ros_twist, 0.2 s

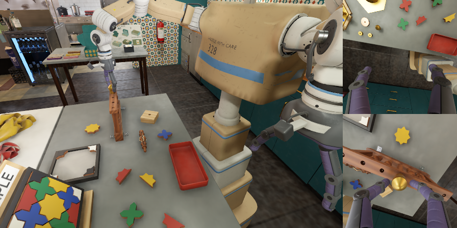R 486 -339 214, 0 0 -100, 16 -99 0, 44, tips 0 -31 146, 0 30 147. L 307 432 322, 0 0 -100, 0 -100 0, 126, tips 0 75 146, 0 -74 147. Base. Camera 608 523 599, -39 -73 -56, -88 47 0

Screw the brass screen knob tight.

right_twist: {linear: {x: -0.001, y: 0.002, z: 0.000}, angular: {x: 0.00, y: 0.00, z: 0.00}}
right_gripper: {position: 0.043}
right_thumb: {thumb_x: 0.000, thumb_y: 0.016, thumb_z: 0.004}
right_index: {index_x: 0.000, index_y: -0.015, index_z: 0.000}
left_twist: {linear: {x: 0.000, y: 0.000, z: 0.000}, angular: {x: 0.00, y: 0.00, z: 0.00}}
left_gripper: {position: 0.126}
left_thumb: {thumb_x: 0.000, thumb_y: 0.000, thumb_z: 0.000}
left_index: {index_x: 0.000, index_y: 0.000, index_z: 0.000}
cmd_vel: {linear: {x: 0.000, y: 0.000}, angular: {z: 0.00}}
